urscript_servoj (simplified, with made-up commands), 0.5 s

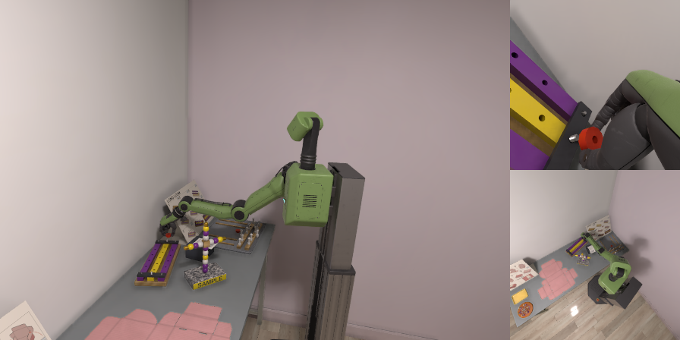R joints 43 10 54 -60 -11, 705 -293 90, -1 -24 -97, 100 3 -2, 12, tips 15 29 124, 15 67 125, 6 45 63, -10 43 56. Torso joints 737. Base. Camera 305 1237 895, -3 -96 -26, -100 1 6
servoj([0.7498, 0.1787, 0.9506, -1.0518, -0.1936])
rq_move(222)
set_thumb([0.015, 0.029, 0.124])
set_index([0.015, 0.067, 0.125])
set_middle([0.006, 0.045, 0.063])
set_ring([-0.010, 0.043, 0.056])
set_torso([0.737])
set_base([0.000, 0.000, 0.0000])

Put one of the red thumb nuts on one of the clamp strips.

servoj([0.7679, 0.1718, 0.8887, -0.9810, -0.2188])
rq_move(255)
set_thumb([0.016, 0.041, 0.121])
set_index([0.017, 0.056, 0.122])
set_middle([0.006, 0.045, 0.064])
set_ring([-0.010, 0.042, 0.057])
